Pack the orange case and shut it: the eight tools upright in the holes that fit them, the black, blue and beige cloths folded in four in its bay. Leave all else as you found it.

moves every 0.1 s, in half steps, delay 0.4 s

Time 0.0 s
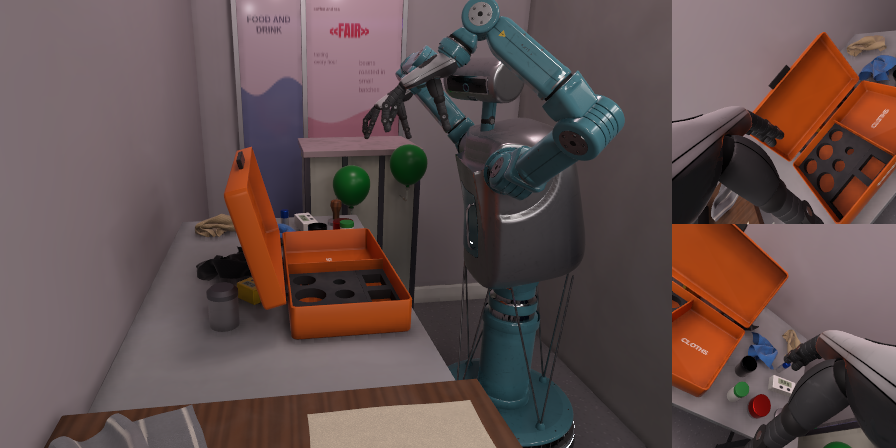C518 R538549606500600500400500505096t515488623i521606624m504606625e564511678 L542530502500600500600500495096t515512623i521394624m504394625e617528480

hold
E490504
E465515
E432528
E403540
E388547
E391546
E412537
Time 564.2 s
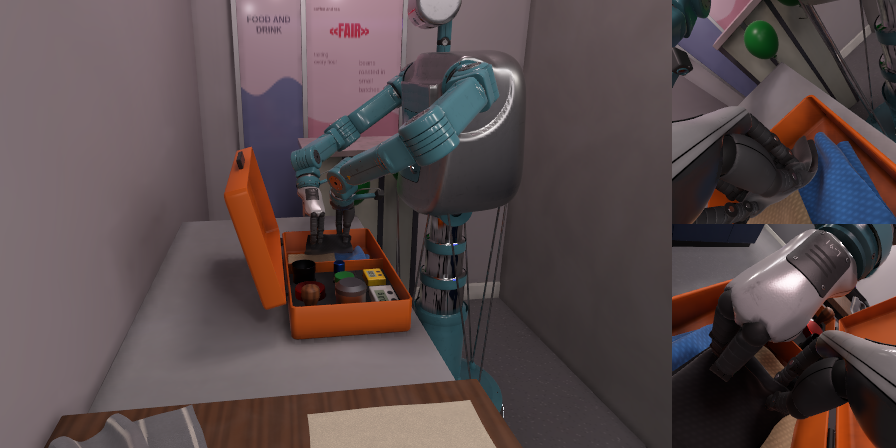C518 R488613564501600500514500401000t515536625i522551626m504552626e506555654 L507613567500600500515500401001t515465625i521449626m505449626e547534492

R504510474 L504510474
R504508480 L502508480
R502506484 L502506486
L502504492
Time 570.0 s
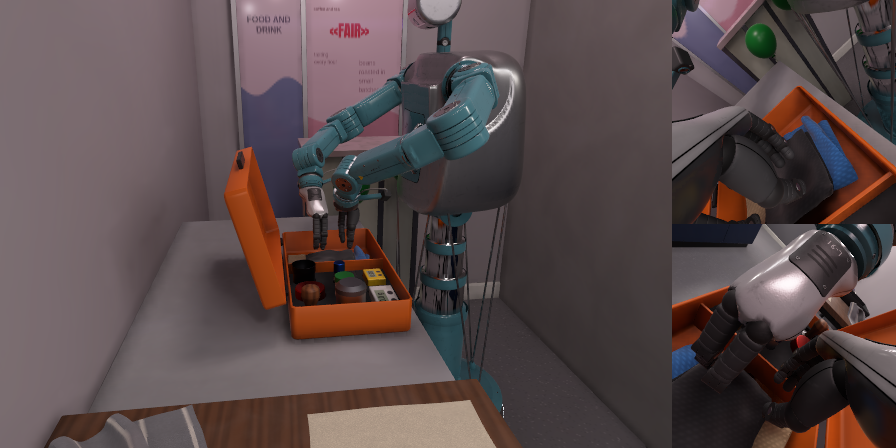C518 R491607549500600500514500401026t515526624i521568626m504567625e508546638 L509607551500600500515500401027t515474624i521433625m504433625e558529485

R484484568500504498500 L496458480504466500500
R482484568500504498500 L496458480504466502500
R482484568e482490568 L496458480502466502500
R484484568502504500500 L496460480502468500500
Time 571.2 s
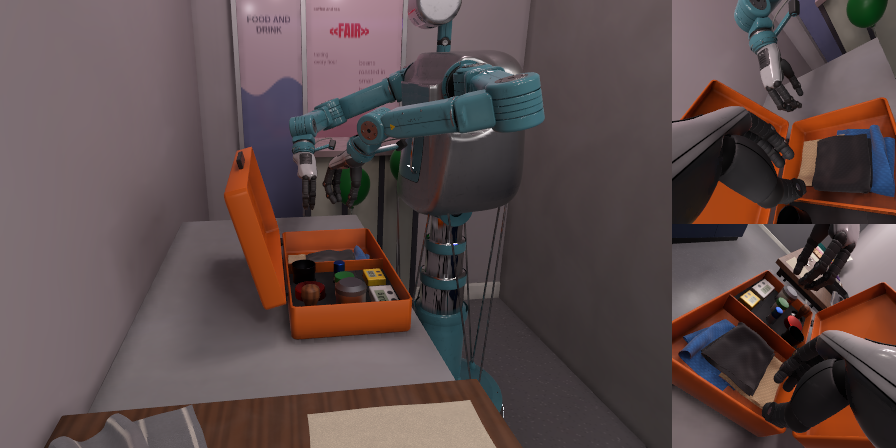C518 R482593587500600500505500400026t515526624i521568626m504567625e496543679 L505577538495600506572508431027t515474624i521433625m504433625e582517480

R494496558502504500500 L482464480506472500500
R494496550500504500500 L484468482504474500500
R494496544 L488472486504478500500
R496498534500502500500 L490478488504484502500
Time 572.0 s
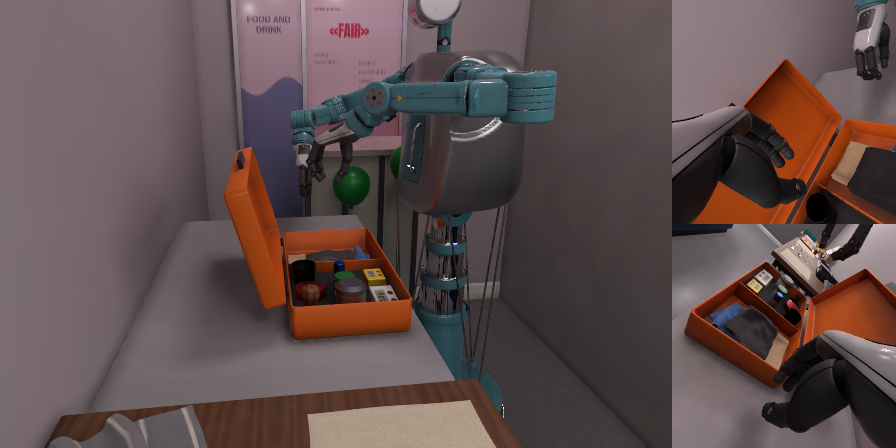C518 R480591612500600499498499400026t515526624i521568626m504567625e501541702 L498561530491599513594513467027t515474624i521433625m504433625e587514480

R500500502
B499500500
R500500500 B490500500
B476500499
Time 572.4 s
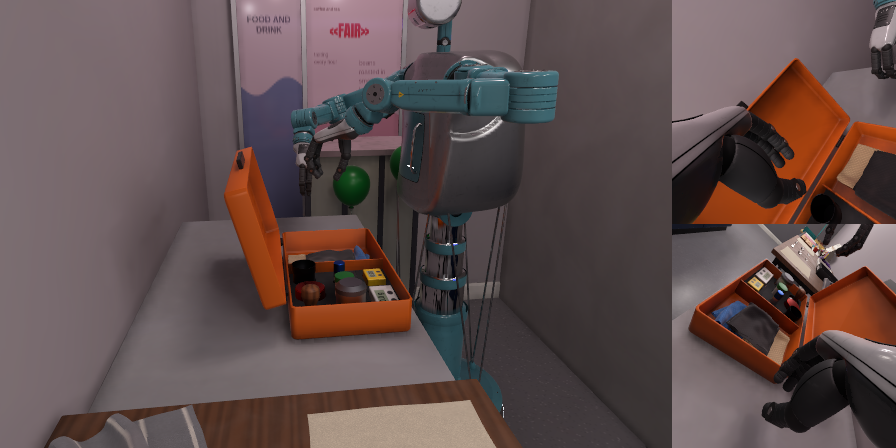C518 R479591614500600500497500400026t515526624i521568626m504567625e502541705 L497560529490598514595514472027t515474624i521433625m504433625e588514480

B462500499
B453500499
B453501498
L500500500 B461501498
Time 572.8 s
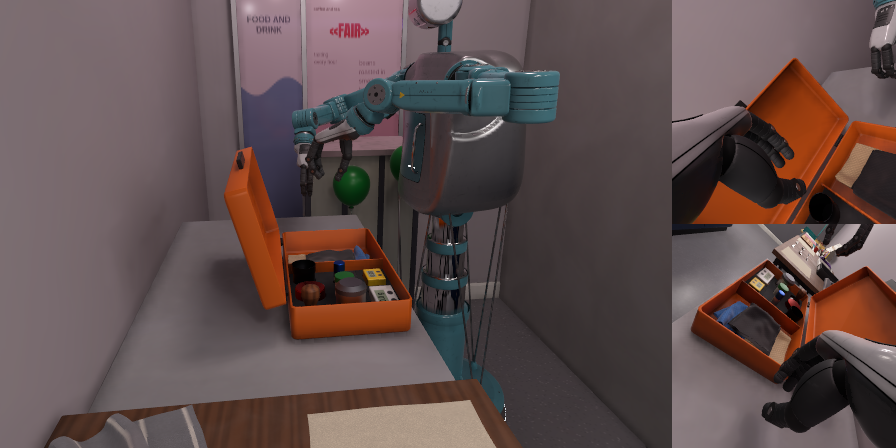C518 R481592614501600500497500400026t515526624i521568626m504567625e504541705 L499560530490598514595514471027t515474624i521433625m504433625e589514480

B476500499
hold
hold
hold
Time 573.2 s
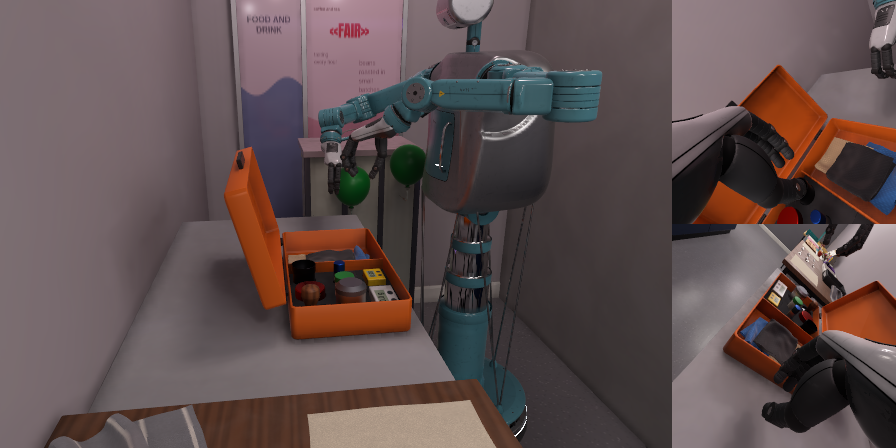C518 R502591618500600500497500400026t515526624i521568626m504567625e523541708 L519560533489598514595514471027t515474624i521433625m504433625e607514483

hold
hold
hold
hold
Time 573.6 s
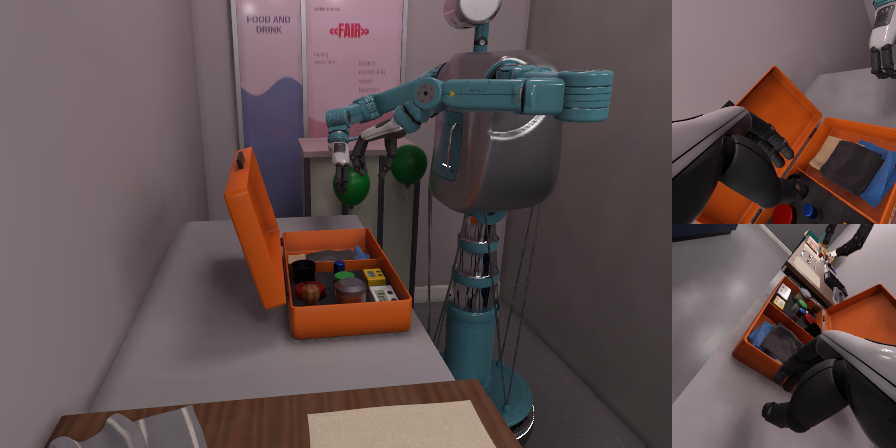C518 R505592618500600500496500400026t515526624i521568626m504567625e529541709 L522560534490598514595514471027t515474624i521433625m504433625e613514483

L480492496500496500500t500503500i500496500m500496500
L462482494500492498500
L442474493500490496500t500503500
L430470491500488496500
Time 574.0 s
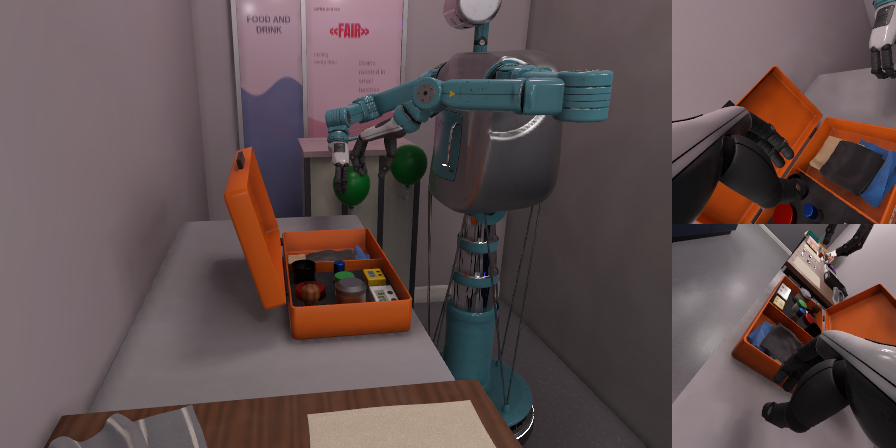C518 R505591618500600500497500400026t515526624i521568626m504567625e529541709 L522560534490598514595514471027t515474624i521433625m504433625e613514483

L424466489500484498500
L422464489500484498500
L420464489500484496500
L420466489500484496500
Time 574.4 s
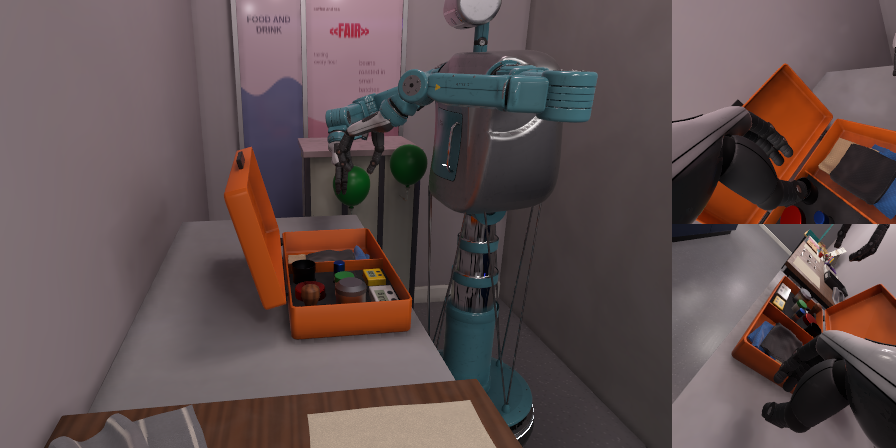C518 R506591618500600500497500400026t515526624i521568626m504567625e529541709 L513556532491599514596512476033t515477624i521429625m504429626e606514483

L420464489500484498500e426484525
L420466489500484498500e428480529
L418468487500484498500e432478533
L418476487500484496500
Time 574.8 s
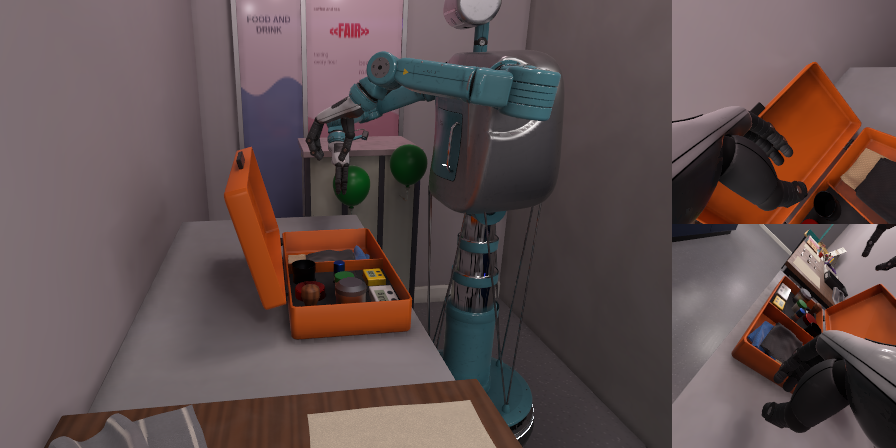C518 R506591618500600500497500400026t515526624i521568626m504567625e529541709 L496548530492599513599509488033t515477624i521429625m504429626e590513486

L416486485500484496500
L414498485500484494500
L416504483500486494500
L422506485500486496500
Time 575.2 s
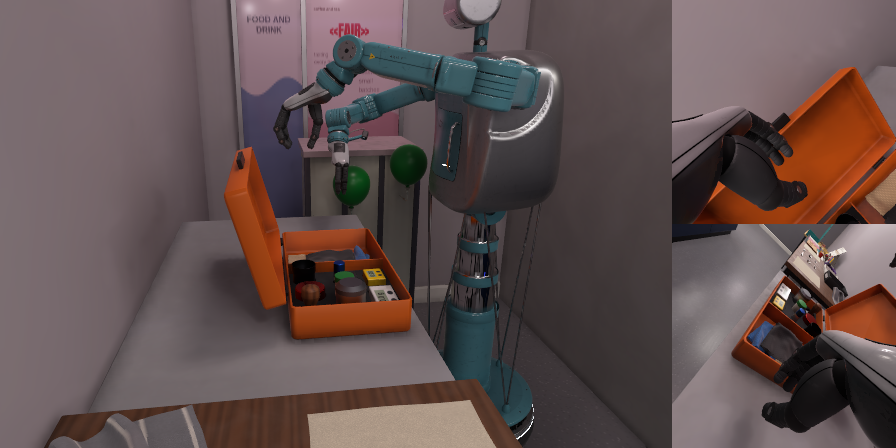C518 R505591618500600500497500400026t515526624i521568626m504567625e529541709 L479541527494599513600507499034t515477624i521429625m504429626e574510492

L432508487500490496500
L442510489500494498500
L456510493
L466510494498498502500
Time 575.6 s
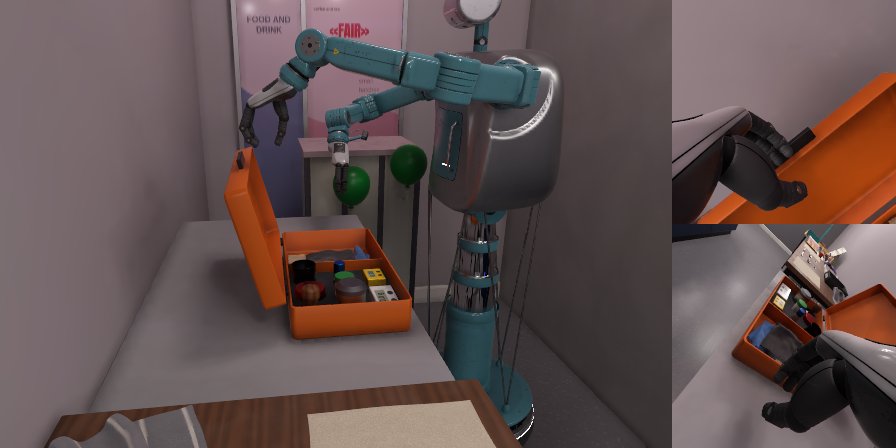C518 R505591618500600500497500400026t515526624i521568626m504567625e529540709 L461541524498599514599501510034t515477624i521429625m504429626e558507503

L480506494
hold
hold
hold
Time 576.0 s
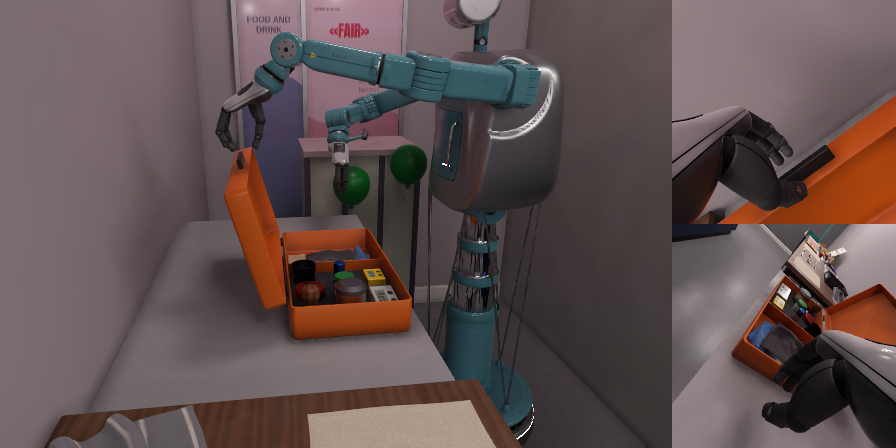C518 R505591618500600500497500400026t515526624i521568626m504567625e529540709 L450542522499599514599499514034t515477624i521429625m504429626e547507517

L500500500
hold
L500504500
L500510502
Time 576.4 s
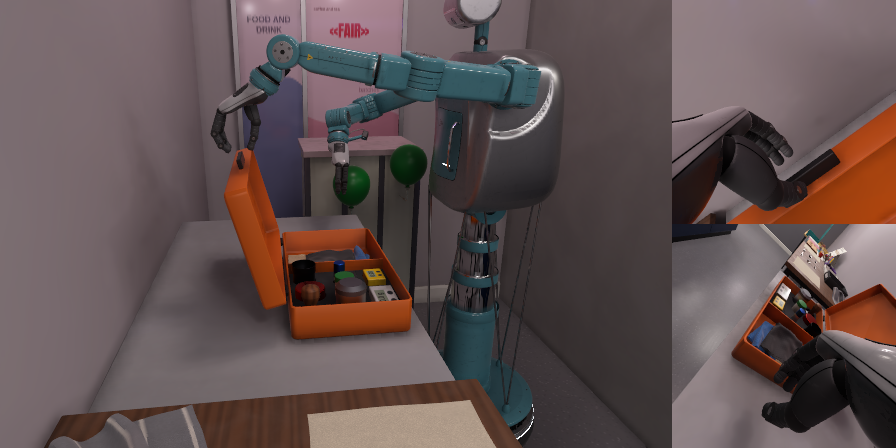C518 R506591618500600500497500400026t515526624i521568626m504567625e529540709 L448543522498599514599500514034t515477624i521429625m504429626e544507521

L500516502
L500518502
L500520504
L500520504
L500516502
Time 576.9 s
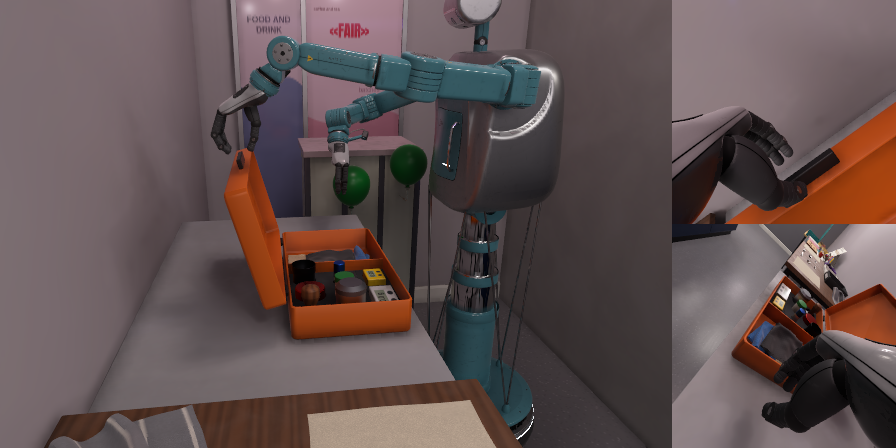C518 R506591618500600500497500400026t515526624i521568626m504567625e529540709 L448544522498599514599500515034t515477624i521429625m504429626e545507520

L500512502
L500510502
L500510502
hold
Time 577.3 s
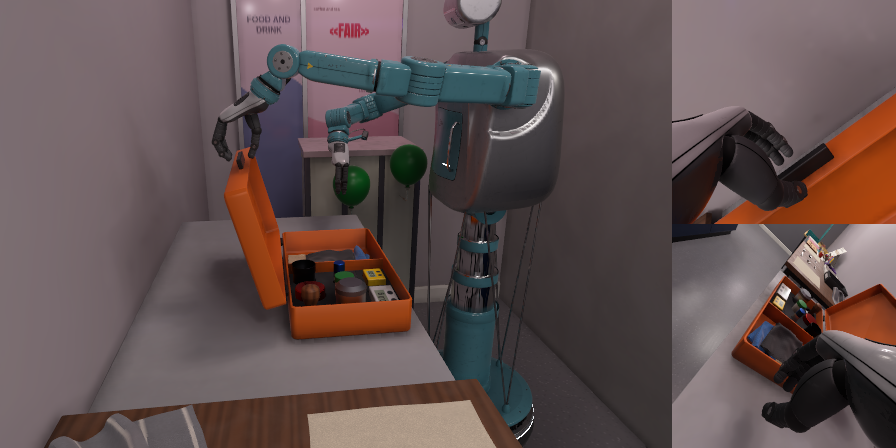C518 R506591618500600500497500400026t515526624i521568626m504567625e529540709 L448548523498599514599500515034t515477624i521429625m504429626e545510519

hold
hold
Lt500499500i500504500m500506500
hold
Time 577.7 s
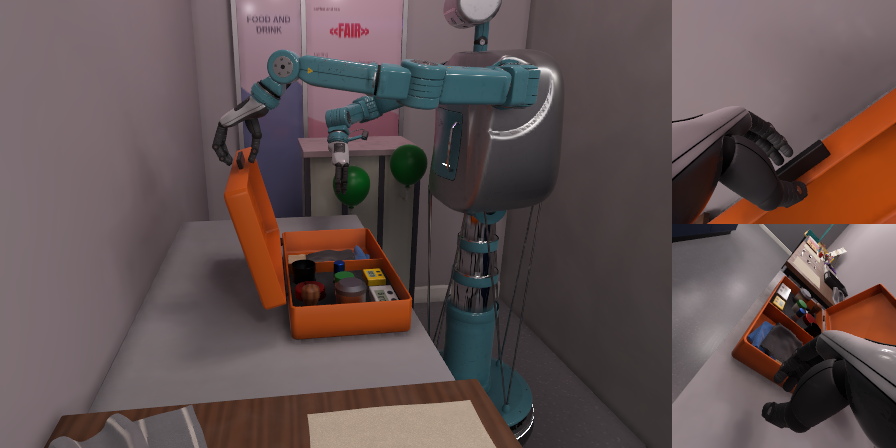C518 R506591618500600500497500400026t515526624i521568626m504567625e529540709 L448550523498599514599500515034t515477624i521429625m504429626e545511519

Li500504500m500506500
Li500504500m500506500
Li500504500m500506500
Li500504500m500506500
Li500504500m500506500
